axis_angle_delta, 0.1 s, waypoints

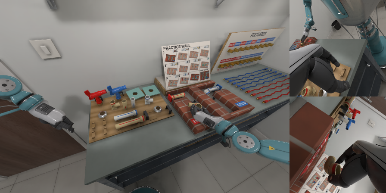R 497 -288 110, 96 -21 -20, 22 97 6, 17, tips 14 24 124, 15 68 125, 7 45 63. L 363 341 123, 0 1 -100, 20 98 1, 29, tips 15 -17 124, 15 -77 125, 6 -44 74. Base. Head 0 43. Camera 155 0 509, 73 0 -68, 0 -100 0

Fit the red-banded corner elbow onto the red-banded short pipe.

right position: 0.0 0.1 -1.9; rotation: 0.10 0.99 -0.12 0.3; gripper: 0.2; thumb: 0.3 3.4 -1.2; index: 0.5 -3.2 -1.3; middle: 0.0 0.0 0.1
left position: 0.0 0.0 0.0; rotation: -0.53 -0.83 -0.20 0.6; gripper: 2.9; thumb: 0.0 0.0 0.0; index: 0.0 0.1 0.0; middle: 0.0 0.0 0.0
base: 0.0 0.0 0.0
